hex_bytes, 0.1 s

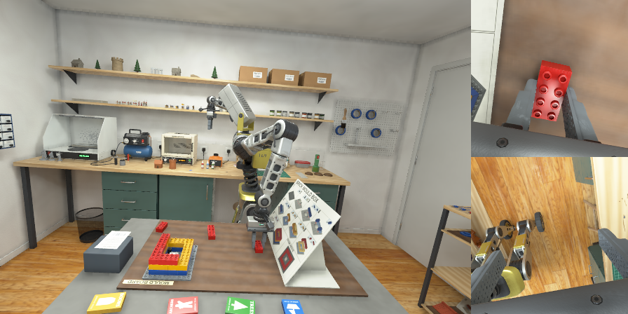R -192 96 1676, 0 100 0, -1 0 100, 110. L 137 531 834, 0 100 0, -100 0 -7, 30. Base. Camera 1379, 1 18 98, 100 -7 0

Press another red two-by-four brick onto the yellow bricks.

8008008008008008000007FF7FE7BA800800800D08800800800
